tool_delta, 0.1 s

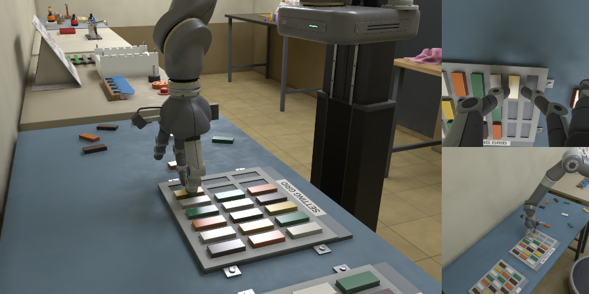R -66 376 773, 1 100 0, -36 0 93, 21, tips 0 -23 176, 30 123 158, 0 21 178, -30 124 157. Base. Camera 419, 0 37 93, 100 0 0

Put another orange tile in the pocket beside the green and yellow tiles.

R499505484500500498501t500500500i500501499m500501500r500500500 B500500500
